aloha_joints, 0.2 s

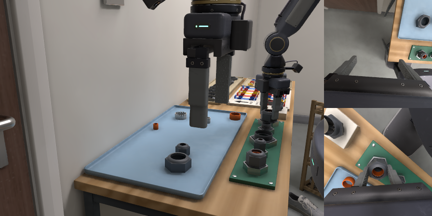R joints -47 23 -45 135 -8 30 147, 304 -188 870, 0 0 -100, -69 72 0, 46. L joints -12 -1 -34 99 -20 75 -18, 341 413 1051, 0 0 -100, 0 -100 0, 110. Torso joints 490. Base. Camera 240 806 1164, 39 -88 -28, -91 -41 -1
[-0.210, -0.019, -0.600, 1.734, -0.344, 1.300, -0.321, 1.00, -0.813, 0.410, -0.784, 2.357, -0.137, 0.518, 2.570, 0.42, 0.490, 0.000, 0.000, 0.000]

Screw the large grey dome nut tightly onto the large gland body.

[-0.210, -0.019, -0.600, 1.734, -0.344, 1.301, -0.321, 1.00, -0.852, 0.427, -0.835, 2.359, -0.085, 0.510, 2.703, 0.55, 0.490, 0.000, 0.000, 0.000]
